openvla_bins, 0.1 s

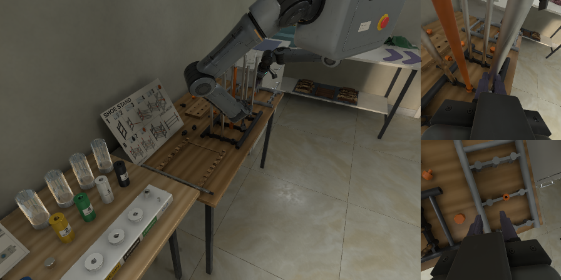R 299 -365 1632, -16 53 84, 56 -65 52, 40. L 181 -167 1362, 18 -13 97, 98 14 -17, 15. Base. Camera 862, 0 -78 -62

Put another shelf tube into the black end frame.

128 128 128 128 128 128 108 128 133 129 125 128 129 0 128 128 128
